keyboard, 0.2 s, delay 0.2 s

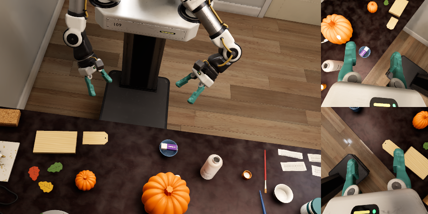R -83 912 667, 45 79 -41, -57 -10 -82, 72. L 203 838 619, -63 65 -42, -39 20 90, 70. Camera 1126, 12 83 55, 99 -14 0

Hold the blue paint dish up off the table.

R> d18 f4 s15 i1 q3 x38 L> d11 f48 s7 k1 e5 l4 x57
